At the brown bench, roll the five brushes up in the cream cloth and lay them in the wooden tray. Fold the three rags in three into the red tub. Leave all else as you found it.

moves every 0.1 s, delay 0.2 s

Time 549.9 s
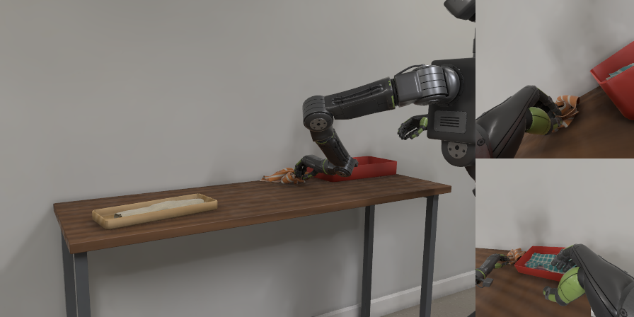C509 R677549697428564474456487589045t515517624i521577626m504577625r487578621l473579610e796516668 L572589682459573555544568442000t515461625i521446626m503450626r488449622l473445609e567522595

Lt500494499i500503499r500503500l500504500
Lt501485495i499510497m501506498l500503500
Lt502476491i498514495m501508497
Lt503470488i498516494m501509496
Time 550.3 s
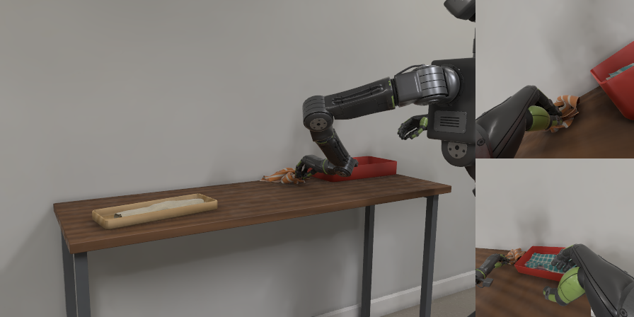C509 R677549697428564474456487589045t515517624i521577626m504577625r487578621l473579610e796516668 L572589682459573555544568442000t515460626i522449626m504451626r488453622l473451609e567522595

Lm501509495
hold
hold
Lt504473489
Li498515494
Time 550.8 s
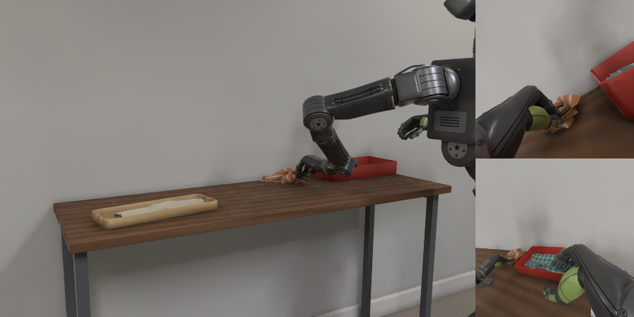C509 R677549697428564474456487589045t515517624i521577626m504577625r487578621l473579610e796516668 L572589682459573555544568442000t513457625i521450625m503452626r488453622l473451609e567522595

hold
hold
hold
hold
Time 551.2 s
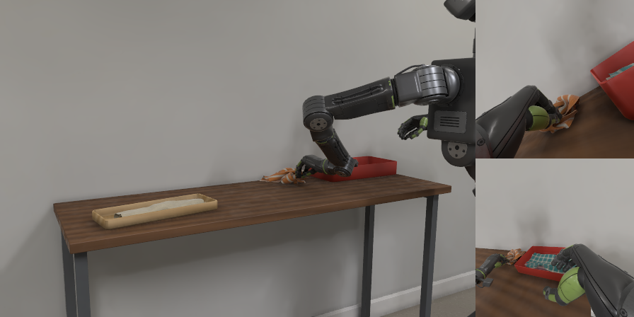C509 R677549697428564474456487589045t515517624i521577626m504577625r487578621l473579610e796516668 L572589682459573555544568442000t512454624i520453625m502450627r488453622l473451609e567522595

hold
L500496499499500499500
L500492499
L500489498498501499500
L500488498497501498500
L500485497497501498500
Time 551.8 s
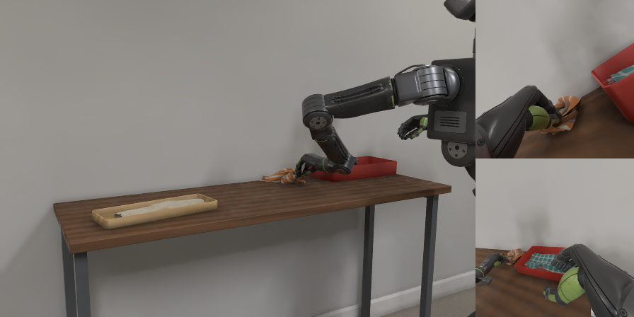C509 R677549697428564474456487589045t515517624i521577626m504577625r487578621l473579610e796516668 L572587682461575554544567440000t512454624i520453625m502450627r488453622l473451609e566520594

L500483497497501498500e495484494
L500479497496500497500
L500477497495501497500
L500476496495501496500
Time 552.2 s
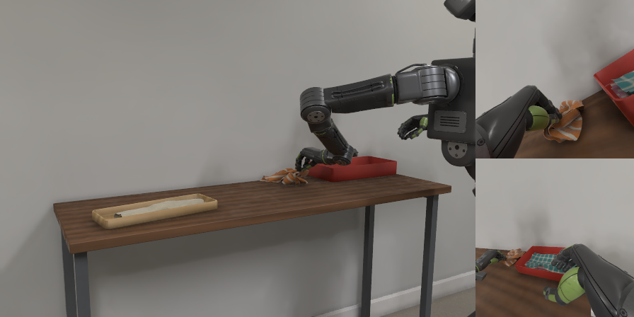C509 R677549697428564474456486589045t515517624i521577626m504577625r487578621l473579610e796515668 L572580681464579550546562436000t512454624i520453625m502450627r488453622l473451609e564513591

L500473495495501496500
L501471495494501496500e495478487
L501470495494502496500e496475488
L502470494494502496500
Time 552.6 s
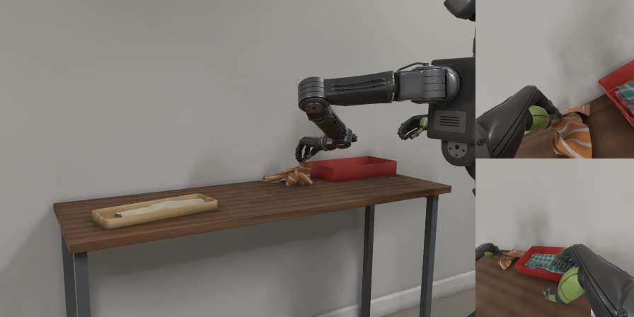C509 R677549697428564474456487589045t515517624i521577626m504577625r487578621l473579610e796516668 L573569679469584544548554431000t512454624i520453625m502450627r488453622l473451609e561505585

R500499499 L503469494494502496500
L504470494494502496500
L504470494494502496500
L504470494494502496500e501480490
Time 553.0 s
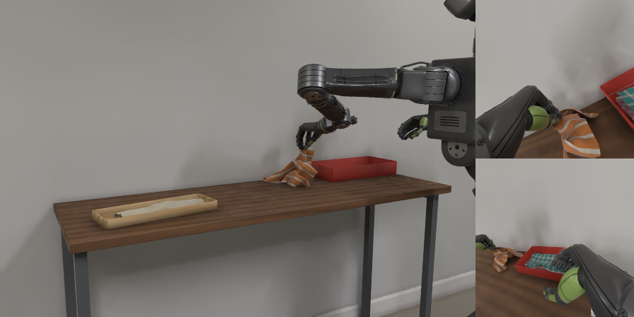C509 R677549697428564474456486589045t515517624i521577626m504577625r487578621l473579610e796516668 L574557677475590537549544425000t512454624i520453625m502450627r488453622l473451609e560496579

L505470494495502497500e501479490
L506471493495502497500
L507471493494502497500
L507471494494503497500
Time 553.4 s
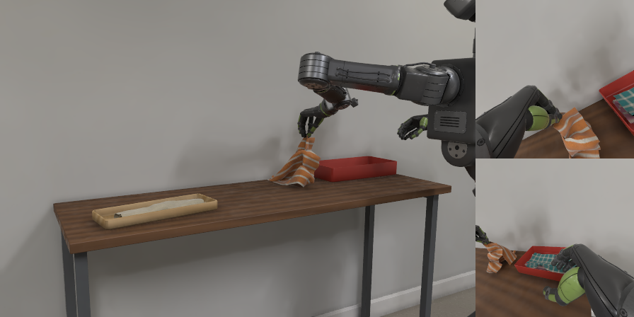C509 R677549697428564474456486589045t515517624i521577626m504577625r487578621l473579610e796516668 L576544674481593530549536420000t511454624i520453625m502450627r488453622l473451609e561489574

L507471494495503497500
L507471493495502497500
L507471493495502497500
L508471493495503497500e504485496
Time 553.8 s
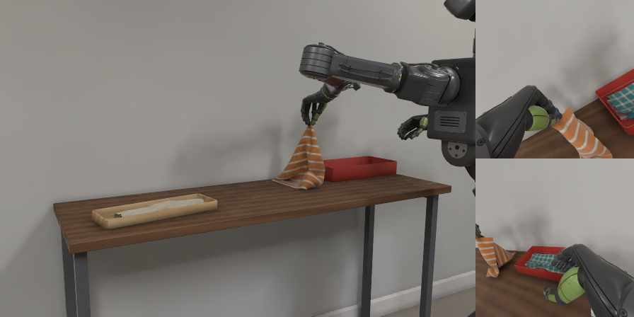C509 R677549697428564474456487589045t515517624i521577626m504577625r487578621l473579610e796516668 L579532671486596523547527416000t511454624i520453625m502450627r488453622l473451609e561483571

L509471493495503497500e504484496
L510472494495503497500e504486499
L511473495496503497500e504488501
L512474495496503497500e504488501
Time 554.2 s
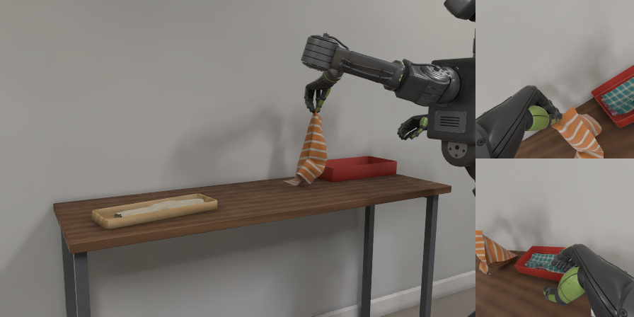C509 R677549697428564474456486589045t515517624i521577626m504577625r487578621l473579610e796516668 L582520669491598516544519412000t511454624i520453625m502450627r488453622l473451609e563477570

L513474494496503498500e505487503
L515474495496503498500e505486504
L516476496496503498500
L517477497496503498500
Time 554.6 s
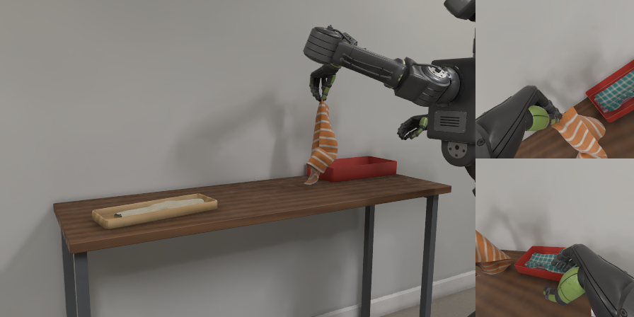C509 R677549697428564474456486589045t515517624i521577626m504577625r487578621l473579610e796516668 L588509667495599511541512410000t511454624i520453625m502450627r488453622l473451609e565471571

L518479497497503499500
L519480499497503499500
L521482500497504499500
L522484501498503499500
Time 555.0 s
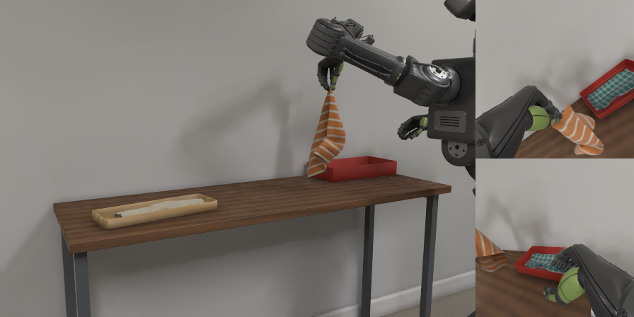C509 R677549697428564474456487589045t515517624i521577626m504577625r487578621l473579610e796516668 L596501666497600506537507407000t511454624i520453625m502450627r488453622l473451609e568466574

L523486502498503499500
L523489504498503499500e510486512
L522491505499503499500e510487512
L521492505499502499500e509489512
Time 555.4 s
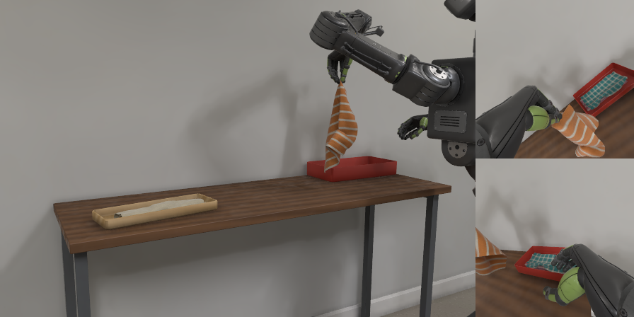C509 R677549697428564474456487589045t515517624i521577626m504577625r487578621l473579610e796516668 L605495667498600502533503406000t511454624i520453625m502450627r488453622l473451609e572460579

L519493504499502499500
L517495504499502499500
L516497504
L513497503500501500500
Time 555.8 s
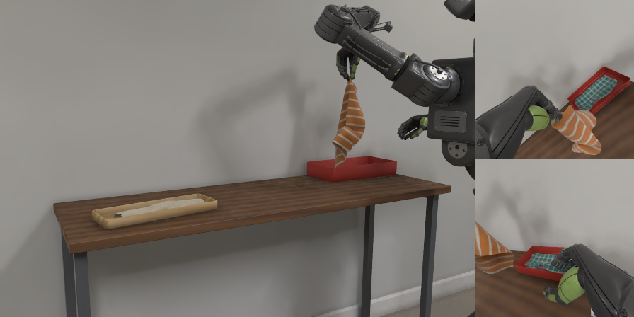C509 R677549697428564474456486589045t515517624i521577626m504577625r487578621l473579610e796516668 L614492670500600501530501405000t511454624i520453625m502450627r488453622l473451609e575456585

L511497502500502500500
L509497502
L506498501
L503499500
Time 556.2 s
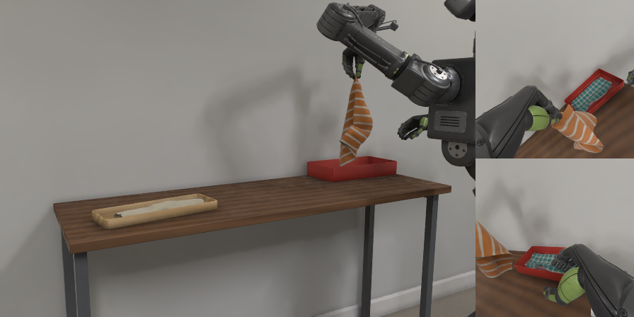C509 R677549697428564474456486589045t515517624i521577626m504577625r487578621l473579610e796516668 L619491671500600500528500404000t511454624i520453625m502450627r488453622l473451609e578454588

hold
hold
hold
hold
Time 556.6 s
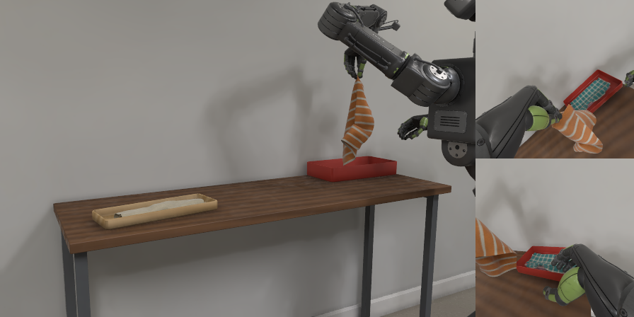C509 R677549697428564474456487589045t515517624i521577626m504577625r487578621l473579610e796516668 L620491672500600500528500404000t511454624i520453625m502450627r488453622l473451609e578454589

hold
L499499498
hold
hold
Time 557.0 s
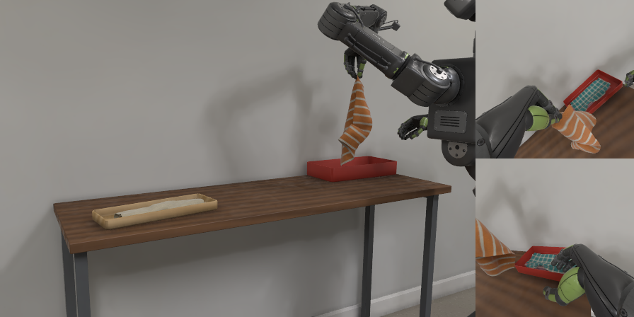C509 R677549697428564474456487589045t515517624i521577626m504577625r487578621l473579610e796516668 L620491672500600500528500404000t511454624i520453625m502450627r488453622l473451609e578454589

L500499498
hold
hold
hold
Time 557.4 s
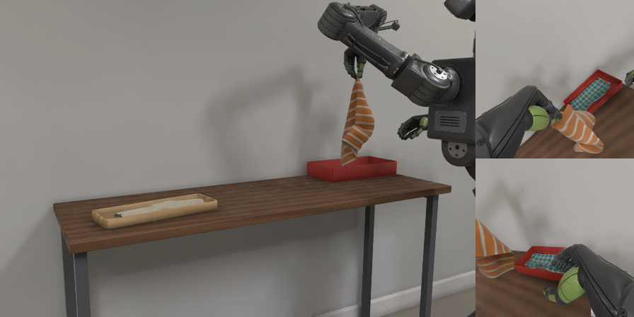C509 R677549697428564474456487589045t515517624i521577626m504577625r487578621l473579610e796516668 L620492671500600500528500404000t511454624i520453625m502450627r488453622l473451609e578454588

hold
hold
hold
hold
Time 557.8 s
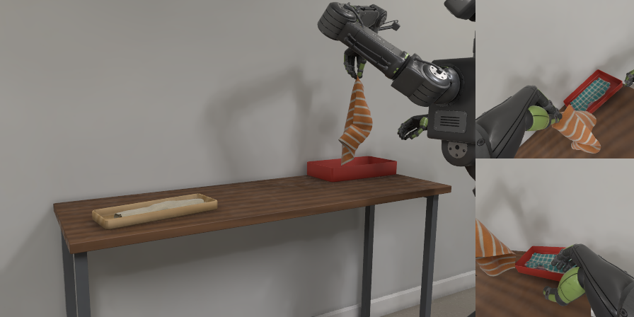C509 R677549697428564474456487589045t515517624i521577626m504577625r487578621l473579610e796516668 L620491671500600500528500404000t511454624i520453625m502450627r488453622l473451609e578454588

hold
hold
hold
hold
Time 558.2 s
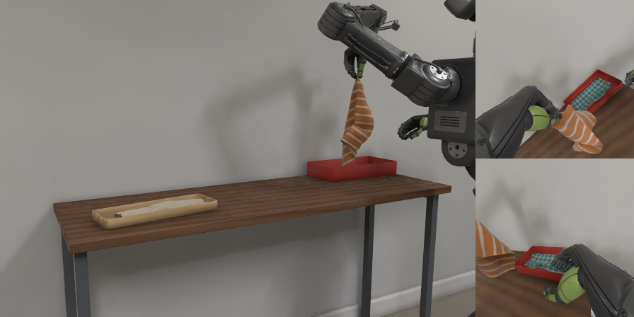C509 R677549697428564474456487589045t515517624i521577626m504577625r487578621l473579610e796516668 L620491671500600500528500404000t511454624i520453625m502450627r488453622l473451609e578454588

hold
hold
hold
hold
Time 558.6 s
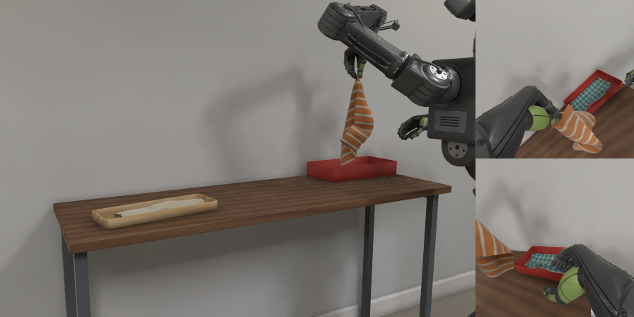C509 R677549697428564474456487589045t515517624i521577626m504577625r487578621l473579610e796516668 L620491671500600500528500404000t511454624i520453625m502450627r488453622l473451609e578454588

hold
hold
hold
hold
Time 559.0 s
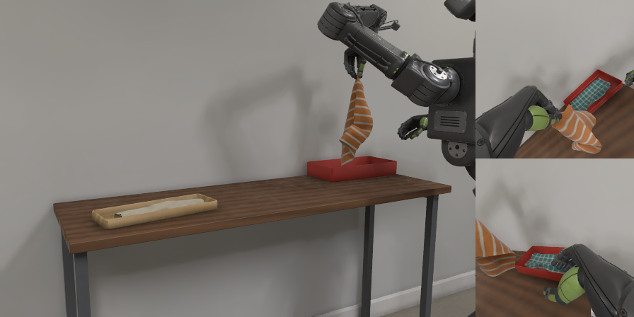C509 R677549697428564474456487589045t515517624i521577626m504577625r487578621l473579610e796516668 L620491671500600500528500404000t511454624i520453625m502450627r488453622l473451609e578454588

hold
hold
hold
hold
hold
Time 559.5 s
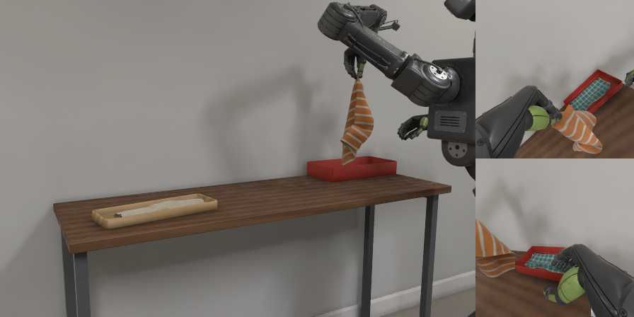C509 R677549697428564474456487589045t515517624i521577626m504577625r487578621l473579610e796516668 L620491671500600500528500404000t511454624i520453625m502450627r488453622l473451609e578454588

hold
hold
hold
hold
hold
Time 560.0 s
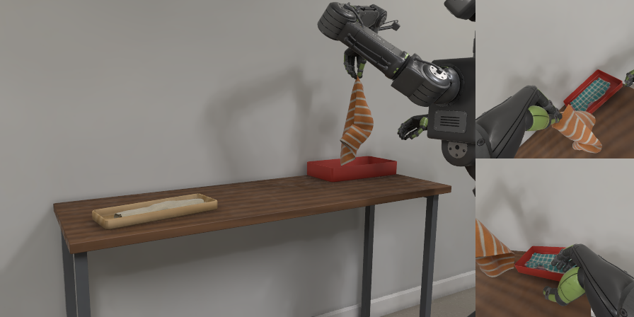C509 R677549697428564474456487589045t515517624i521577626m504577625r487578621l473579610e796516668 L620491671500600500528500404000t511454624i520453625m502450627r488453622l473451609e578454588

hold
hold
hold
hold
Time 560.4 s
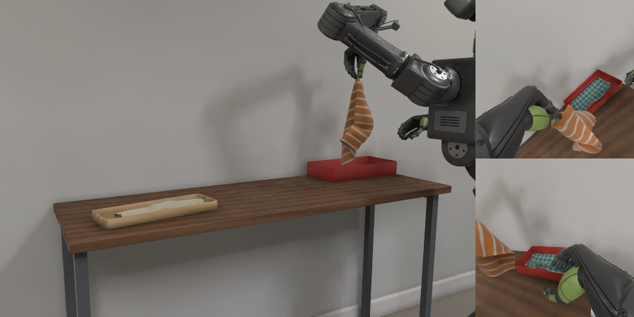C509 R677549697428564474456487589045t515517624i521577626m504577625r487578621l473579610e796516668 L620491671500600500528500404000t511454624i520453625m502450627r488453622l473451609e578454588

hold
R498500498500500501500t500501500i500498500m500498500r500498500l500499500 L500498498499501500500
R496500498499500502500 L500497498499503500500
R494500498498500502500 L501497498500504500500
R493501498498500503500 L501496498501505500500
R491502497498500503500 L501494497500507500500
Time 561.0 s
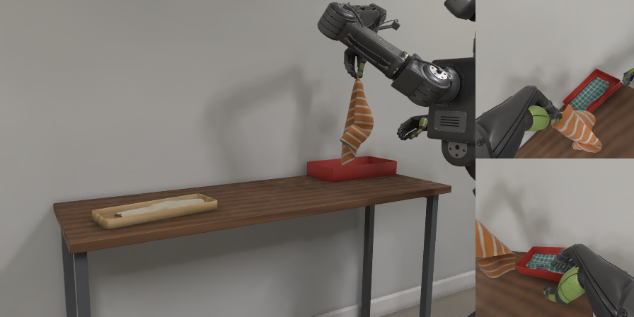C509 R676549697426562473456487589042t515518624i521575626m504575625r487576621l473578610e795517669 L620491671500600500525500403000t511454624i520453625m502450627r488453622l473451609e578454589

R489503497497499504500 L501493496500508499500
R487503497496499505500 L501494497500509499500
R486503496496500505500 L502494497500509500500e498501497
R486503496496500505500 L502493497500509500500
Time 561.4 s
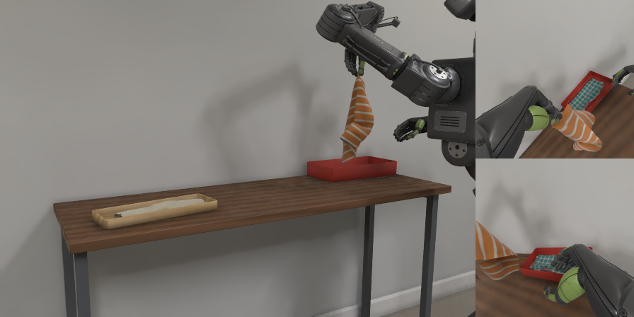C509 R671551696423556469456488589042t515518624i521575626m504575625r487576621l473578610e792522671 L621489671500600500514500401000t511454624i520453625m502450627r488453622l473451609e576456588

R487503496496500505500 L502492496500510500500
R487503497496500505500 L502493496501510500500
R486503497496499505500 L502493497500509500500
R486503497496499505500 L502493497500509500500
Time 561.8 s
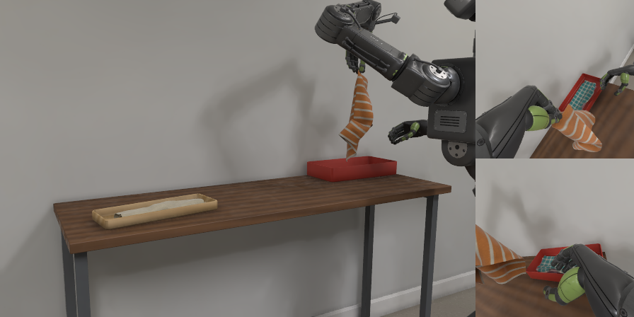C509 R665552695419548466457491590042t515518624i521575626m504575625r487576621l473578610e788528672 L621486670500600500499500400000t511454624i520453625m502450627r488453622l473451609e575457587

R486503496495500505500 L502494497500510500500
R486503496495500505500 L502493496500510500500
R487503496496500505500 L502493496500510499500
R487503497496500505500 L502493497500509499500
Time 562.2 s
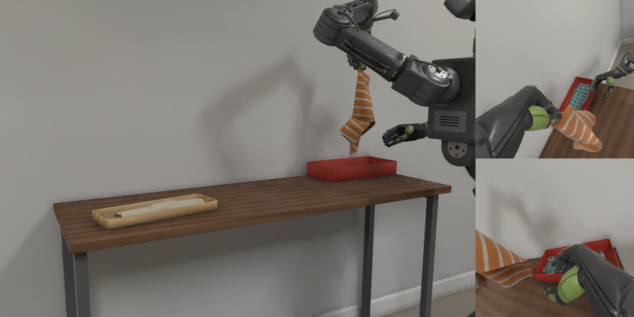C509 R658554694416539462457494590042t515518624i521575626m504575625r487576621l473578610e783534673 L622484669500600499485499401000t511454624i520453625m502449627r488453622l473451609e574458587

R486503497496499505500 L502493497500509500500
R486503496496499506500 L503493497500510500500
R486503496496500506500 L502493497500510500500
R487503496496500505500 L502493496500509500500e501500501
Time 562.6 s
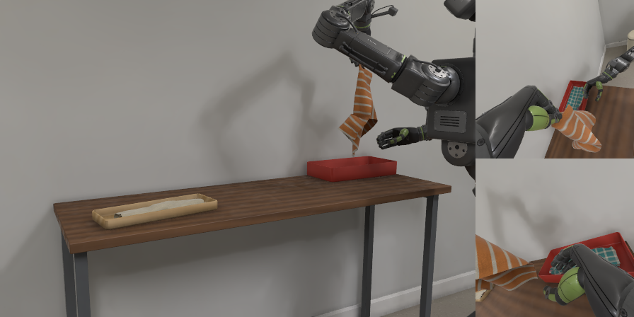C509 R652555692414530459456496590042t515518624i521575626m504575625r487576621l473578610e778540673 L623481668500600500471500404000t511454624i520453625m502449627r488453622l473451609e574460588

R487503496496500505500 L503493496500509500500
R488503497496500505500 L503493497500509500500
R488503497496500504500 L502494497500509500500
R490503497497500503500 L501495498501507500500
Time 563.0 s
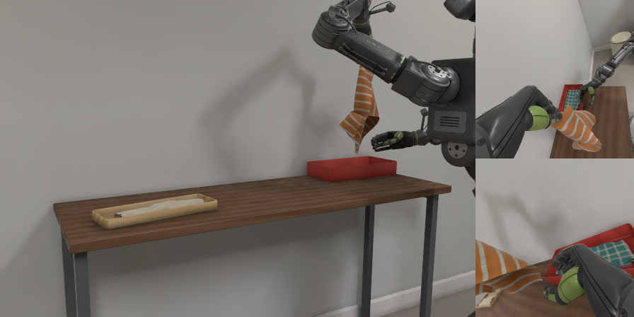C509 R646556691412520457456498590042t515518624i521575626m504575625r487576621l473578610e773547672 L624478667500600499458499409000t511454624i520453625m502449627r488453622l473451609e574460589

R492502497498499503500 L502496498500506500500
R494500498498499503500 L502496498500504500500
R496500499 L502497498500503500500
R498500499 L501498498
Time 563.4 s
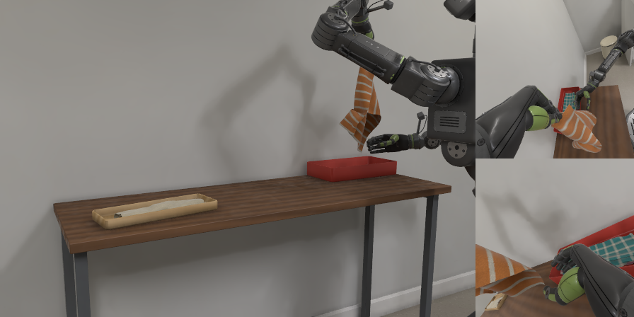C509 R642557690412514456455499589042t515518624i521575626m504575625r487576621l473578610e769549672 L624477667500600499450500413000t511454624i520453625m502449627r488453622l473451609e574461590

hold
hold
hold
hold
hold
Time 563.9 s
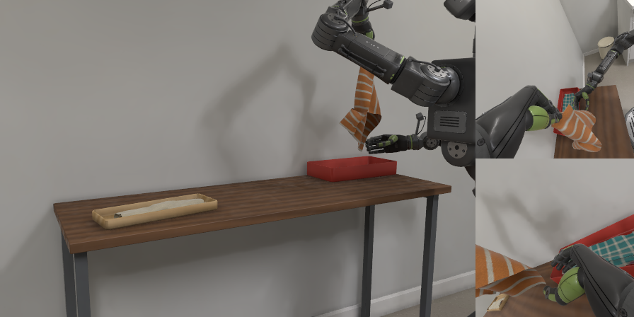C509 R642558690411514456455500589042t515518624i521575626m504575625r487576621l473578610e769549672 L625477667500600499449500414000t511454624i520453625m502449627r488453622l473451609e574461591

L501498500
hold
L501499499
hold
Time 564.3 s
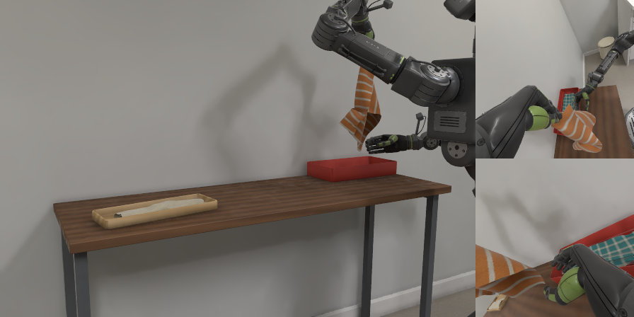C509 R642558690411514456455500589042t515518624i521575626m504575625r487576621l473578610e769549672 L625476667500600499449500414000t511454624i520453625m502449627r488453622l473451609e574461591

hold
hold
hold
hold
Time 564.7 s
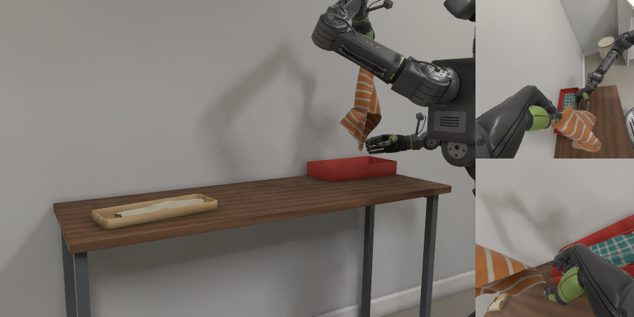C509 R642558690411514456455500589042t515518624i521575626m504575625r487576621l473578610e769549672 L625476667500600499449500414000t511454624i520453625m502449627r488453622l473451609e574461591

hold
hold
hold
hold
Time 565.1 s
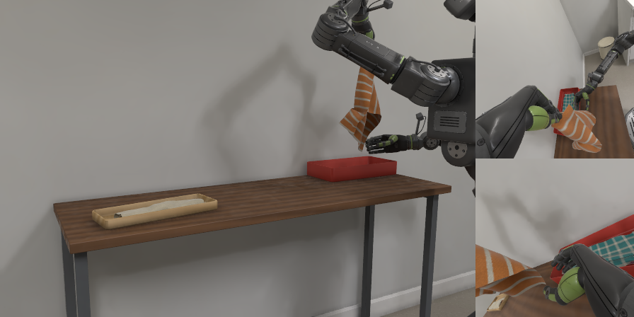C509 R642558690411514456455500589042t515518624i521575626m504575625r487576621l473578610e769549672 L625476667500600499449500414000t511454624i520453625m502449627r488453622l473451609e574461591

hold
hold
hold
hold
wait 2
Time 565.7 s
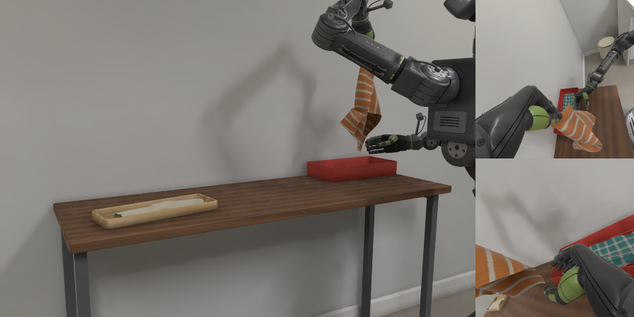C509 R642558690411514456455500589042t515518624i521575626m504575625r487576621l473578610e769549672 L625476667500600499449500414000t511454624i520453625m502449627r488453622l473451609e574461591

hold
hold
R499499498t500502500i500498500r500496500l500495500
R497500497499499501500t500508499i500495499m500498500
R494500496499497502500t500502500i500497500m500499500
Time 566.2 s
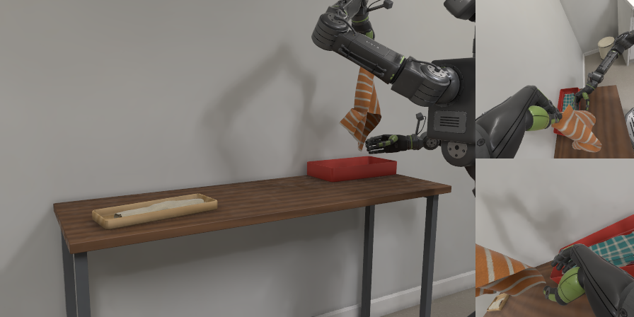C509 R642558690411514456455500589042t515518624i521575626m504575625r487575621l473577610e769550672 L625476667500600499449500414000t511454624i520453625m502449627r488453622l473451609e574461591

R491500496499496501500t500508499i500495499m500497500
R490500495499495501500t500501500i500499500m500499500
R490501495499495502500t500508498i500496499m500497499
R491501495499496502500t500497501i500502501m500499500
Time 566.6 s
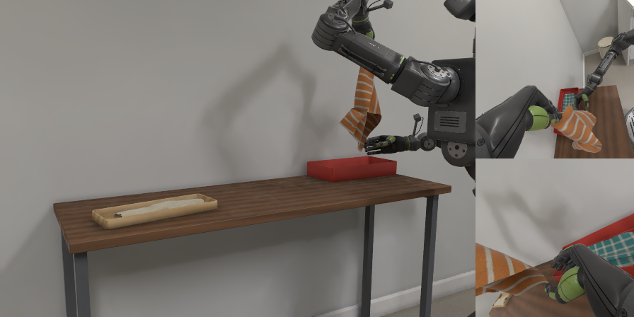C509 R638558688414511450450500587031t515525624i521570625m504573625r487572621l473574610e765546677 L625476667500600499449500414000t511454624i520453625m502449627r488453622l473451609e574461591

R491500494499495501500
R490500494499495501500
R490500495500495501500
R490501495499495501500
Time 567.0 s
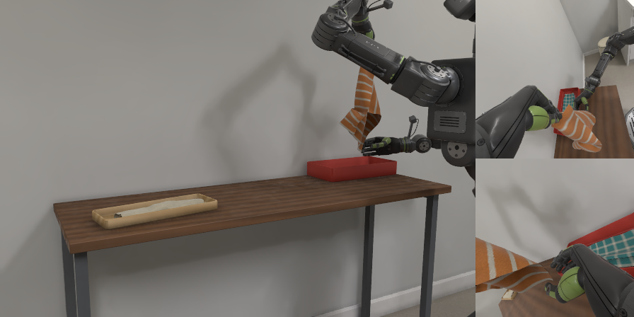C509 R634559686417509444444500583034t515523625i521571626m504572625r487572621l473574610e760542682 L625476667500600499449500414000t511454624i520453625m502449627r488453622l473451609e574461591

R490501495499496502500
R491501495499496502500
R492500495500496501500
R494500496500496500500
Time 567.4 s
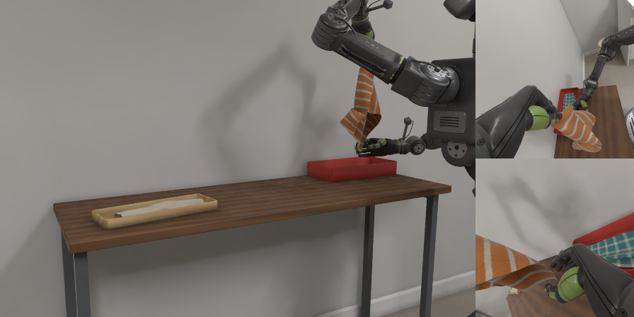C509 R629559684421506439438500579034t515522625i521572626m504572625r487572621l473574610e754538686 L625476667500600499449500414000t511454624i520453625m502449627r488453622l473451609e574461591

R496500497
R498499498
R500499499500500501500
hold
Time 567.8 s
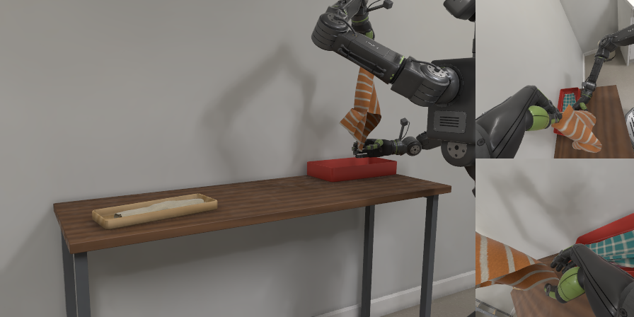C509 R627560683424506436436500577034t515522625i521572626m504572625r487572621l473574610e751536688 L625476667500600499449500414000t511454624i520453625m502449627r488453622l473451609e574461591

hold
R500499499t500506500i500493500m500495500r500495500l500497500 L501499499
hold
Rt500506500i500492499m500495500r500495500l500496500
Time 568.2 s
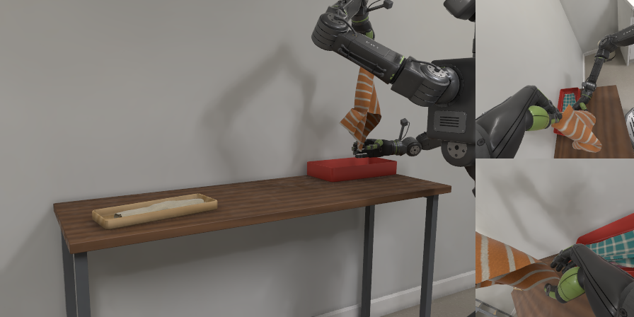C509 R627560683424505436436500576032t515523625i521570626m504571625r487571621l473573610e751536687 L625476667500600500449500414000t511454624i520453625m502449627r488453622l473451609e574461591

R501499499t500505500i500492499m500495500r500495500l500495500
Rt500505500m500495500r500495500l500495500
Rt500505500i500495500m500495500r500495500l500494500
Rt500505500i500496500m500495500r500495500l500494500
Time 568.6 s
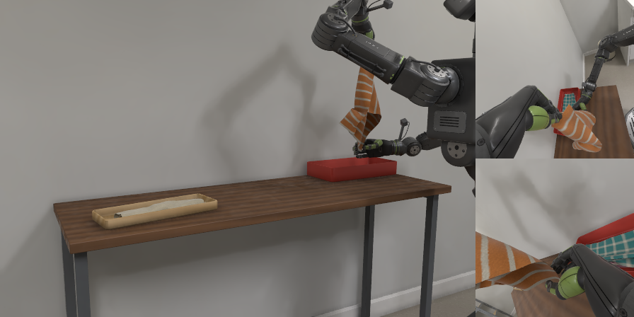C509 R627560683424505436436500577016t515531625i521560625m504564625r487564621l473567610e751537687 L625476667500600499449500414000t511454624i520453625m502449627r488453622l473451609e574461591

Rt500505500i500496500m500495500r500495500l500494500
Rt500505500i500495500m500495500r500495500l500494500
Rt499505500i500495500m500495500r500495500l500494500
Rt499505500i500495500m500495500r500495500l500494500
